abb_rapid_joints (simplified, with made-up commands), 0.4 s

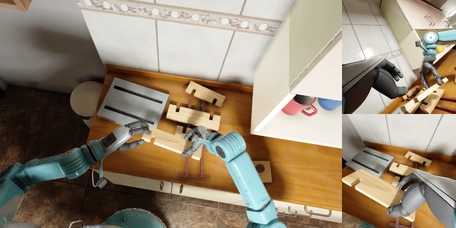R joints 46 50 -31 112 75 -86 63, 451 -202 120, -34 56 -76, 89 -6 -45, 56, tips 15 10 124, 21 80 126, 4 81 125. L joints 42 23 -51 131 13 -52 49, 432 -62 216, 36 -64 -68, -63 36 -68, 28, tips 15 -25 124, 21 -68 126, 4 -68 125. Torso joints 346. Base. Camera 202 -178 1044, 36 5 -93, 16 -99 1
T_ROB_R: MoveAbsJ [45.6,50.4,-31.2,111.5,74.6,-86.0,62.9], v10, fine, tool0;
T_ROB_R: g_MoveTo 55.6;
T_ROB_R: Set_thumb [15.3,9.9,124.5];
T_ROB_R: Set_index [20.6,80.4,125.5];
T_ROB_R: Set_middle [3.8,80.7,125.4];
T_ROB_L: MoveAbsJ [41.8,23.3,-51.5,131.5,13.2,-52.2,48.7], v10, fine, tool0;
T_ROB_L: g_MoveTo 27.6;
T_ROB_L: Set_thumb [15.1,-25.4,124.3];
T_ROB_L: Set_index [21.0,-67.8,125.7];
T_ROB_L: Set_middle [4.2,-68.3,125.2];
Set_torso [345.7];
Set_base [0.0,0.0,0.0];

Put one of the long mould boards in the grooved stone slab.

T_ROB_R: MoveAbsJ [54.1,40.7,-33.6,99.3,82.7,-94.4,68.0], v150, fine, tool0;
T_ROB_R: g_MoveTo 40.7;
T_ROB_R: Set_thumb [16.8,40.7,119.0];
T_ROB_R: Set_index [20.1,62.8,122.7];
T_ROB_R: Set_middle [4.2,70.2,123.4];
T_ROB_L: MoveAbsJ [41.8,23.3,-51.4,131.5,13.2,-52.2,48.7], v10, fine, tool0;
T_ROB_L: g_MoveTo 28.2;
T_ROB_L: Set_thumb [15.3,-25.1,124.4];
T_ROB_L: Set_index [21.0,-67.6,125.6];
T_ROB_L: Set_middle [4.2,-68.2,125.5];
Set_base [0.0,-0.2,0.0];
